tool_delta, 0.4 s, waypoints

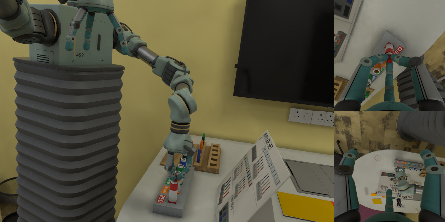R -192 17 793, 0 100 0, 52 0 85, 142, tips 0 -82 147, 71 41 147, -71 41 147. L 64 407 886, 0 100 -1, -58 0 -81, 8, tips 0 12 146, 10 -5 147, -11 -6 146. Base. Camera 534, 2 21 98, 100 -9 0

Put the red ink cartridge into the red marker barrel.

R500500500 L500499504500500500492t500489494i488509492m513508492 B500500500
